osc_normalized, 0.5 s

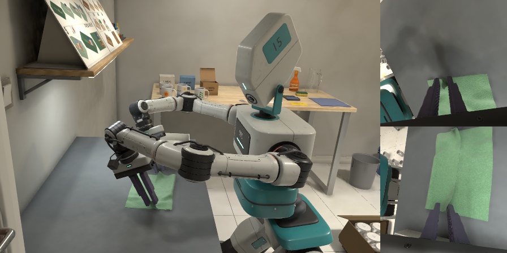R 434 -111 35, -34 36 -87, 91 -12 -41, 18. L 464 121 36, -42 4 -91, 88 -25 -41, 18. Base. Camera 451 1064 632, -10 -94 -33, -99 9 5

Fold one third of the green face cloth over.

[0.245, -0.063, 0.206, -0.098, -0.278, 0.026, 0.72, 0.250, 0.011, 0.200, -0.193, -0.258, 0.044, 0.72, 0.000, 0.000, 0.000]
